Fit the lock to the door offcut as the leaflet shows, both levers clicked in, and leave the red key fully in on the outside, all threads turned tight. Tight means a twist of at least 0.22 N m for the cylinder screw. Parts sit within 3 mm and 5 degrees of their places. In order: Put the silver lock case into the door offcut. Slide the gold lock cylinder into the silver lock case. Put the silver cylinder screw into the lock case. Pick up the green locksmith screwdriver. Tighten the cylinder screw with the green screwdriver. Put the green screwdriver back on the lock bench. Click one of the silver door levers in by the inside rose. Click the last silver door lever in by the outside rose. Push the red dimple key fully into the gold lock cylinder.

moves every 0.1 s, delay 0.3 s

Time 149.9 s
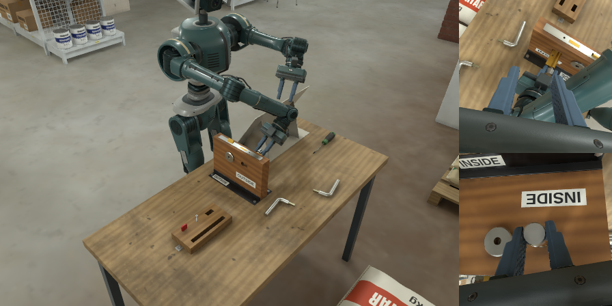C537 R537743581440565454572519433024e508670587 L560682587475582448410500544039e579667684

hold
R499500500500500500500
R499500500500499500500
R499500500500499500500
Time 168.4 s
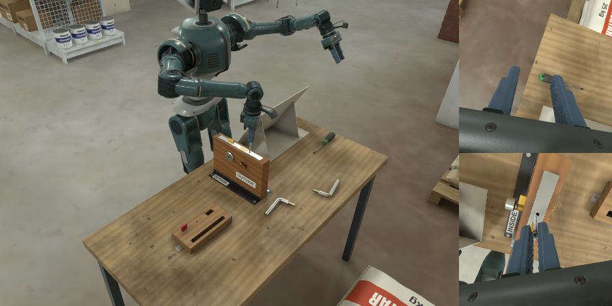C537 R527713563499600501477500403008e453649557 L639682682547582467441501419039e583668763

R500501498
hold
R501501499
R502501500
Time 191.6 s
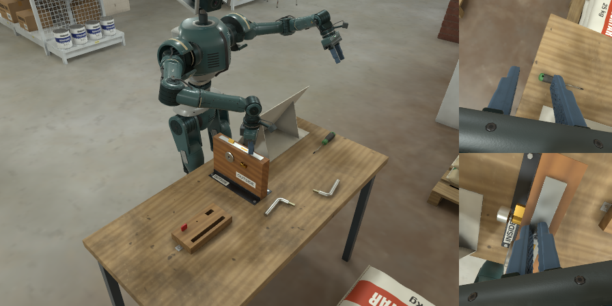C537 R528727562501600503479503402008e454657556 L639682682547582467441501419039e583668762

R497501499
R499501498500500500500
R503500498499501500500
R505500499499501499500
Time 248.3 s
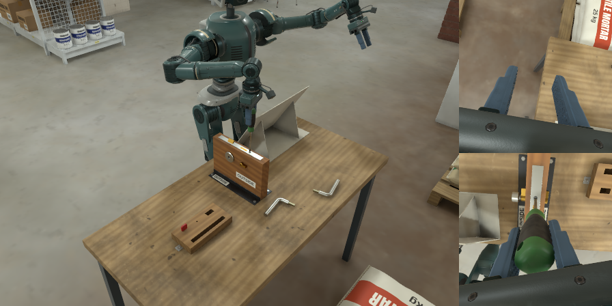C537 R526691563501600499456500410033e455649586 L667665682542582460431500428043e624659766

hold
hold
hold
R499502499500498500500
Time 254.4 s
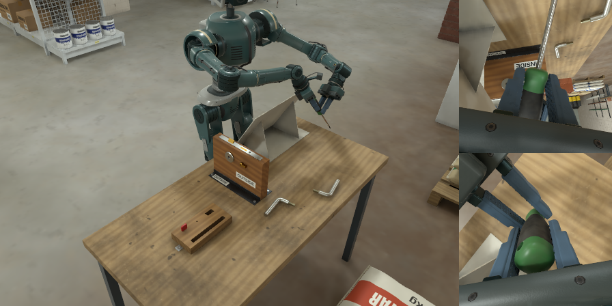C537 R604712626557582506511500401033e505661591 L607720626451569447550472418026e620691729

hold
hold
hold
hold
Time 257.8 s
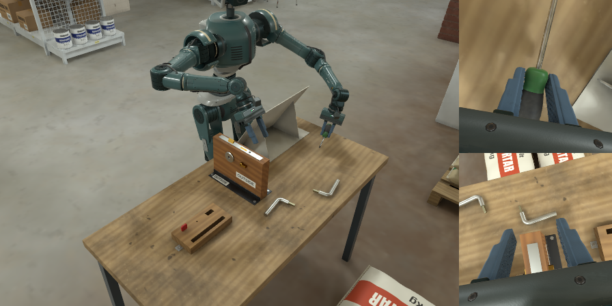C537 R536700545541582460431500428050e441658589 L625767646481597485414491550026e617697726

L501511501
hold
hold
hold
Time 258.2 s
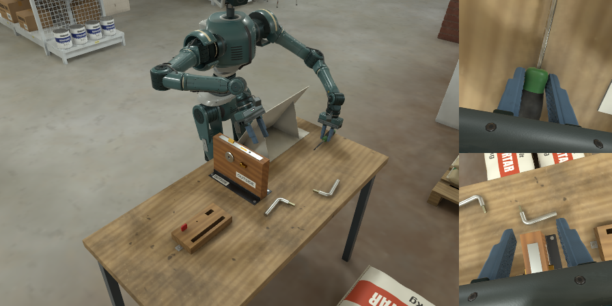C537 R536700545541582460431500428050e441658589 L626774648487598483423501564026e616699728

hold
hold
hold
L500499500
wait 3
L500501500
L499503501
L498504502500499500500
L499505502
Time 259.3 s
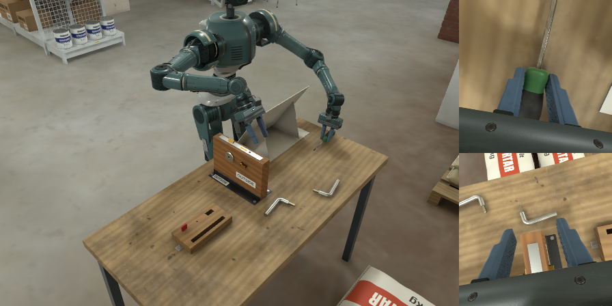C537 R536700545541582460431500428050e441658589 L627774648487598483423501564026e616699728

L500505501
L500505500
L500505500
L500505500
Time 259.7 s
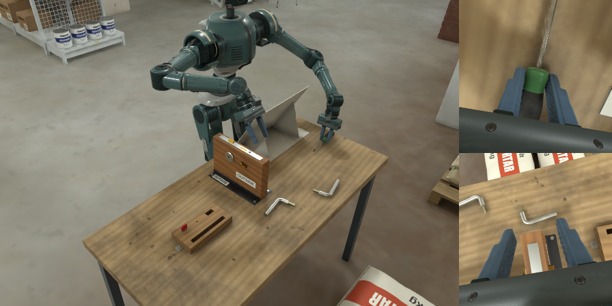C537 R536700545541582460431500428050e441658589 L626776648487598483423501563026e616700728

L500505500
L500500500
hold
hold
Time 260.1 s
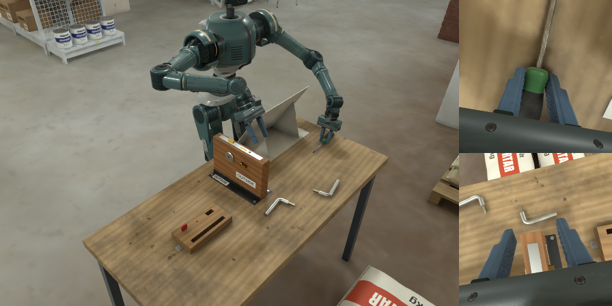C537 R536700546541582460431500428050e441658589 L626777648487598483423501563026e615700727

hold
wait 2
L500500500500500500517
hold
hold
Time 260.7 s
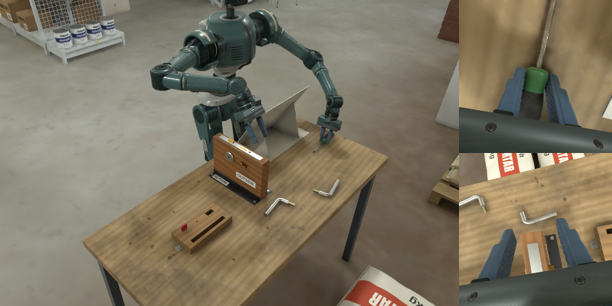C537 R536700545541582460431500428050e441658589 L626777648487598483423501563026e616700728

hold
hold
hold
L501487504
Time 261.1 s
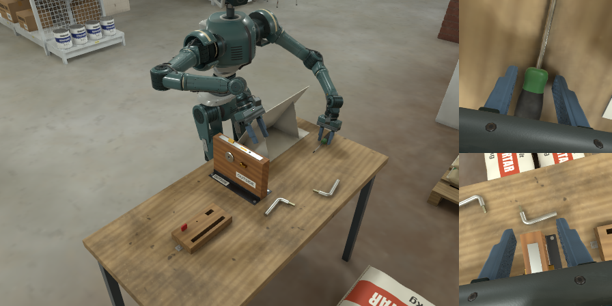C537 R536700545541582460431500428050e441658589 L626777648487598483423501563043e616700728

L503472508500499499500
L508460512499498500500
L512456515498496501500
L522456521496489501500
L529463526493481501500
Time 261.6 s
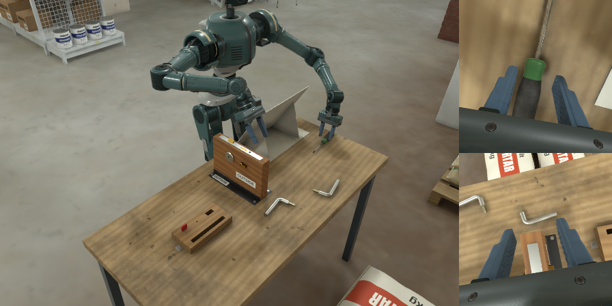C537 R536700545541582460431500428050e441658589 L628767651488598482422502562043e619696733

L532471527490476502500
L530479525490474502500
L529483523490473502500
L528485521489473502500
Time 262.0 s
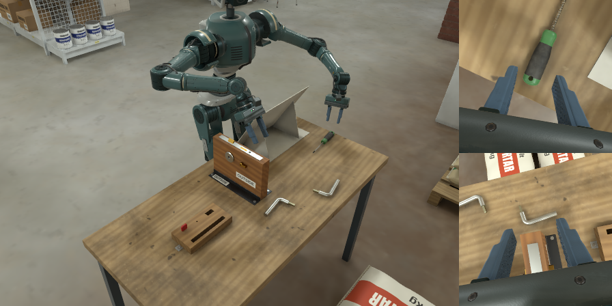C537 R536700545541582460431500428050e441658589 L639751661492595470409506540043e622689751

L530485522489473502500
L530484523490474502500
L529483523491476502500
L528483522491478501500
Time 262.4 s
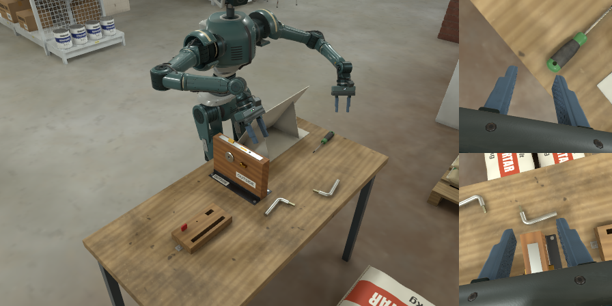C537 R536700545541582460431500428050e441658589 L652744671505589454400506499043e620685766

L522485518493483501500
L513490512496490501500
L506495505498495500500
hold
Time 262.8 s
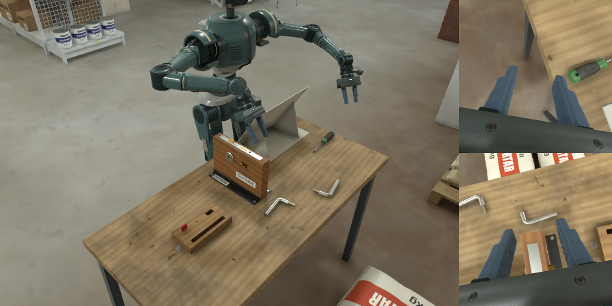C537 R536700545541582460431500428050e441658589 L663736681519582447405501468043e618680776

L500500500
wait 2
B499498503
B496494508
B493490515
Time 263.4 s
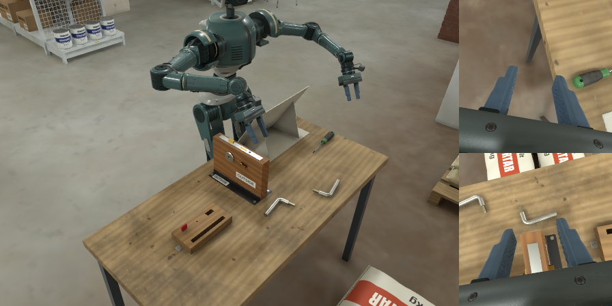C537 R536700545541582460431500428050e441658589 L665735682522581446407500463043e617679778

B490486521
B487482526
B484478531
B482475536
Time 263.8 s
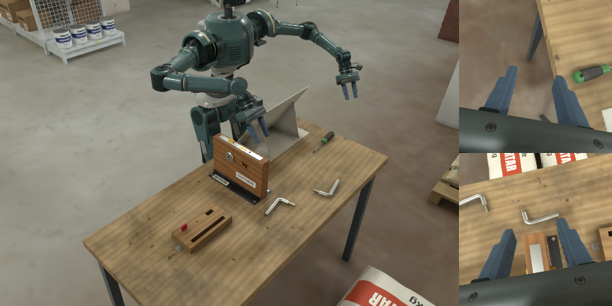C537 R538700546543582462434500425050e441658586 L661735688524581447408500460043e610679781

B481471541
B479468545
B478466549
B476464552
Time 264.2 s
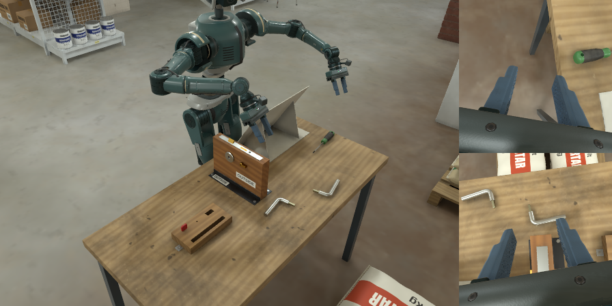C537 R542700548547582467442499418050e442658577 L650735702529581450413500450043e589679790

B475462554
B475462555
B475461556
B474460557
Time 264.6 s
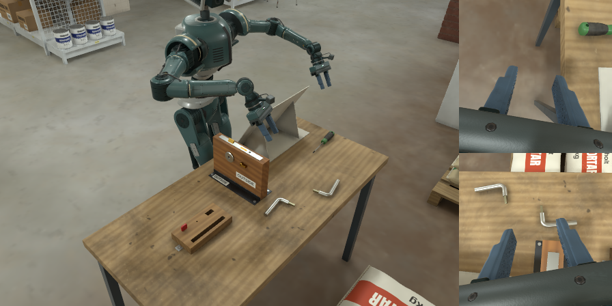C537 R549700552551582474456499410050e446658565 L631735721537581455422500437043e557679798

B474460556
B475462554
B475463554
B476465551
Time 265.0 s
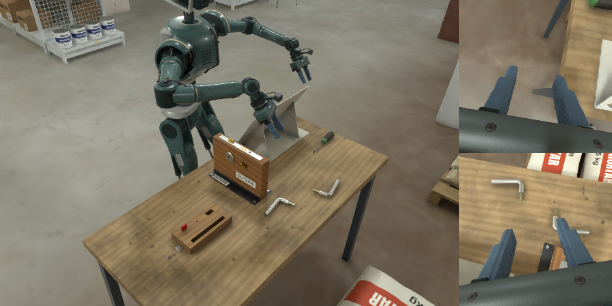C537 R555700557555582483472500404050e451658552 L608735738544581462434500425043e522679801

B477466549
B479469545
B481471542
B483475536
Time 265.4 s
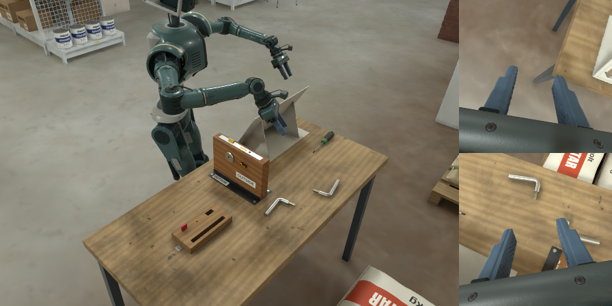C537 R560700563557582492487500401050e458658542 L584735749549581469446500416043e490679798

B485478531
B488482526
B490486520
B493490514
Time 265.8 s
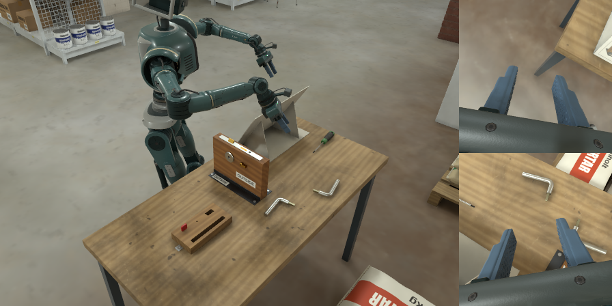C537 R564700567557582499498500400050e465658535 L566735755552581475456500410043e466679793

B496494509
hold
hold
hold
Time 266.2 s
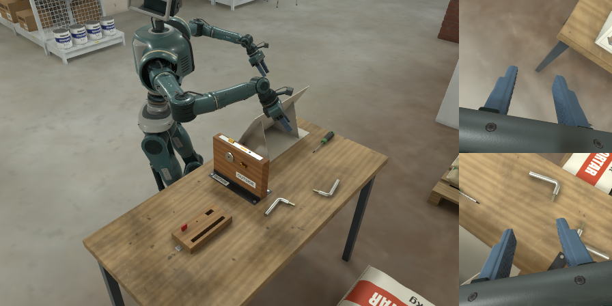C537 R565700569557582501503500400050e467658532 L558735757554581478461501408043e457679790

hold
hold
R500501500 L500501500
R500506500e500506500 L500506500e500506500
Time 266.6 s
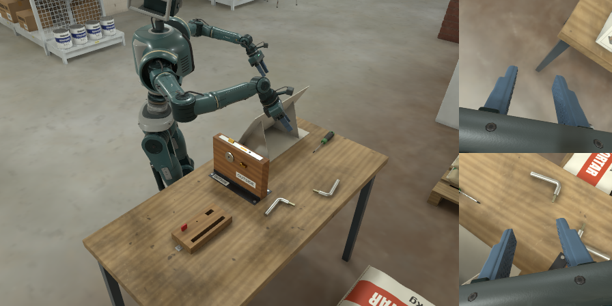C537 R565700569557582501503500400050e468658532 L558735757553581478461500408043e457679790

R500513500e500513500 L500513500e500513500
R500520500e500519500 L500520500e500519500
R500525500e500522500 L500525500e500522500
R500527500e500523500 L500527500e500524500
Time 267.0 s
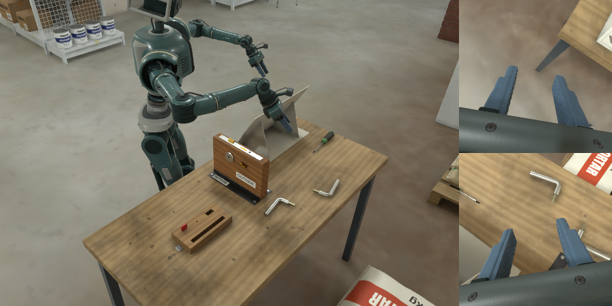C537 R565703569557582501503500400050e467661532 L558738757553581478461500408043e457682790

R500523500e500523500 L500524500e500523500
R500522500e500523500 L500522500e500523500
R500522500e500523500 L500522500e500522500
R500522500e500522500 L500521500e500522500
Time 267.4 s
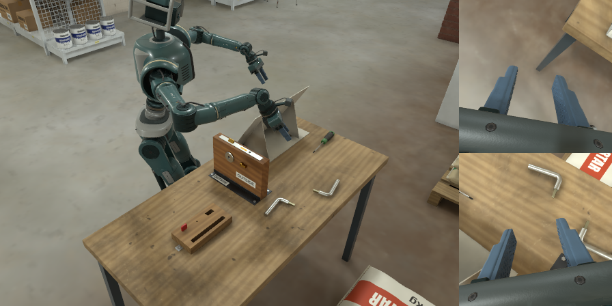C537 R565714569557582501503500400050e467671532 L558749757553582477461500408043e457692790

R500519500e500521500 L500519500e500521500
R500514500e500519500 L500514500e499518501
Le499508501
hold
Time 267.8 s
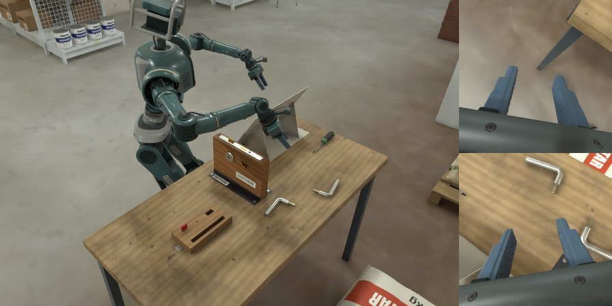C537 R565723569557582501503500400050e467681532 L558758757553581478461500408043e457701790

hold
hold
hold
R499506491501495501494
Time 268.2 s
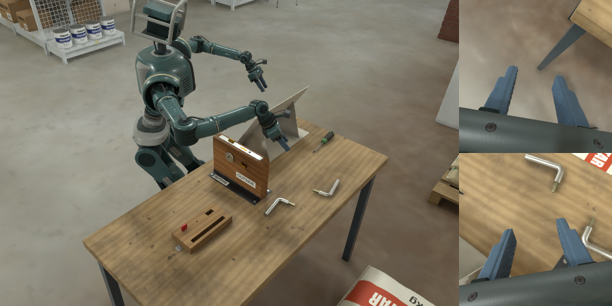C537 R565724569557582501503500400050e467683532 L558759757554581478461500408043e457703790

R497511480503490503500
R499514466506485505500
R501513457509481506500 L500500500
R501513453509479507500
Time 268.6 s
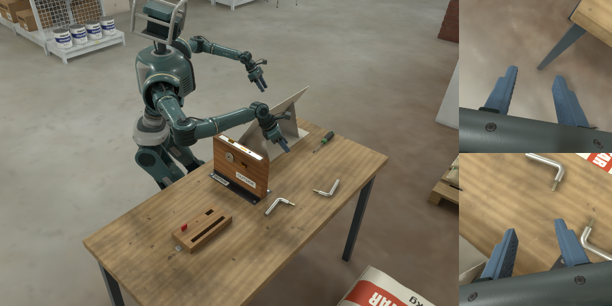C537 R564727565555583507510502401044e465684531 L558760757553581478461500408043e457703790

R498513454508478507500
R491518456505476505500
R482525456502473504500
R473533460497473501500
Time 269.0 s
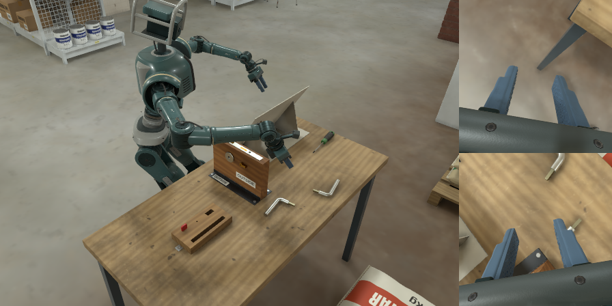C537 R564732547540585534539517409044e467686532 L558760757553581478461500408043e457703790

R467540466492474497500
R467542475490479494500
R471542485489485492500
R480537495491490493500
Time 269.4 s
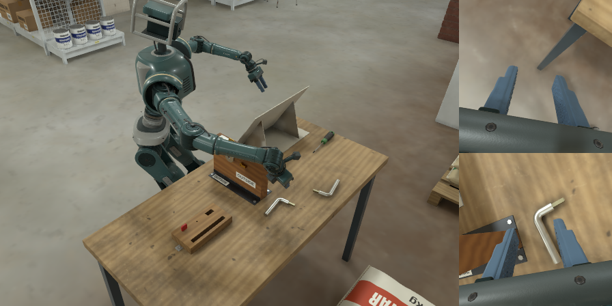C537 R554746530524587544570516431044e471691534 L558760757553582478461500408043e457703790

R490527501495495496500
R497516502498498498500
hold
R500501500
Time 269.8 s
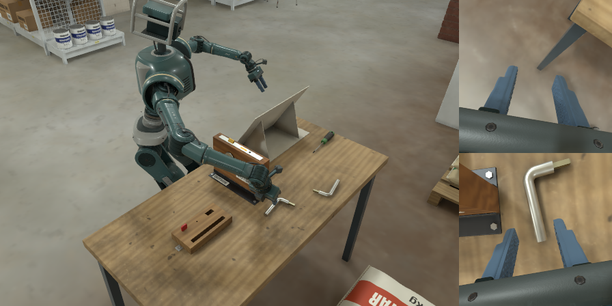C537 R545761527526589537581501442044e462693531 L558760757553581478461500408043e457703790

hold
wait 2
R504509506
R508518511
R509523512500499500500
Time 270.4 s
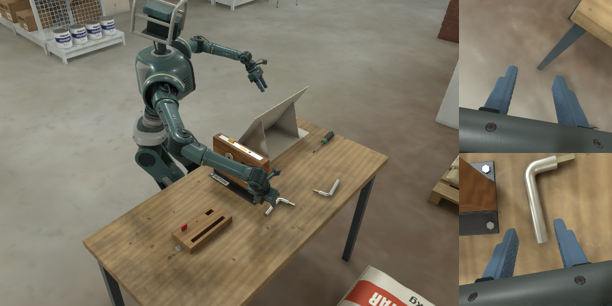C537 R545763527526589537582500442044e462694531 L558760757553581478461500408043e457703790

R508522511
R506516508
R504511505
R503508503
